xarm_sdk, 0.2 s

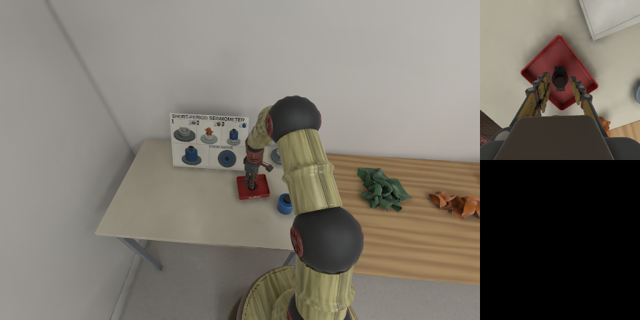R 618 -52 61, 0 0 -100, 69 -72 0, 46. Base. Camera 54 170 943, 62 -17 -76, -27 -96 0
arm.set_servo_cartesian([617.5, -51.7, 61.3, -179.8, 0.0, 43.8])
arm.set_gripper_position(294)
base.move(0.0, 0.0, 0.0)

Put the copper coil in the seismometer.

arm.set_servo_cartesian([617.6, -52.0, 66.5, -179.8, 0.0, 43.8])
